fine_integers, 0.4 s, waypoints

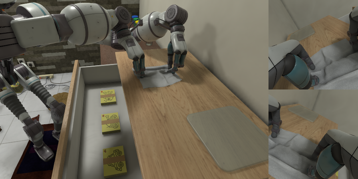R 789 241 972, 17 9 -98, 78 -63 8, 12, tips 22 35 153, 23 81 155, 8 55 91. L 900 363 973, -3 -16 -99, -76 65 -9, 8, tips 21 -38 153, 23 -80 155, 9 -53 91. Camera 1126 -306 1377, -44 65 -62, 83 56 1
78917,24133,97236,-28101,-13570,-2947,1240,2168,3523,15325,2309,8092,15474,846,5516,9140,89992,36290,97273,12601,-27691,2106,836,2110,-3760,15310,2317,-7951,15489,882,-5321,9120

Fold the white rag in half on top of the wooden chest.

79365,23874,97005,-28064,-13537,-2819,2778,2148,2288,15311,2209,8692,15474,847,5414,9319,90439,35952,96949,12620,-27670,1993,2847,2105,-2151,15274,2232,-8779,15486,881,-5335,9211
